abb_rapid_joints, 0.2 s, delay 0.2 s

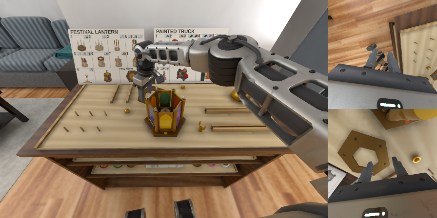R joints 93 -2 -109 42 -73 72 -10, 586 3 59, 8 9 -99, -79 62 0, 54. L joints 111 96 -90 119 -81 110 -101, 292 425 194, 0 0 -100, 81 -58 0, 30. Torso joints 353. Base. Head -9 46. Camera 120 -13 427, 69 -11 -72, -16 -99 0
T_ROB_R: MoveAbsJ [92.7,-2.0,-109.2,42.2,-72.5,72.3,-9.9], vmax, fine, tool0;
T_ROB_R: g_MoveTo 54.2;
T_ROB_L: MoveAbsJ [111.2,96.3,-89.6,119.4,-81.0,109.7,-100.9], vmax, fine, tool0;
T_ROB_L: g_MoveTo 29.7;
Set_torso [353.1];
Set_base [0.0,0.0,0.0];
Set_head [-9.0,45.9];

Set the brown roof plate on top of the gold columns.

T_ROB_R: MoveAbsJ [90.3,-2.6,-109.9,41.2,-73.4,70.4,-10.2], vmax, fine, tool0;
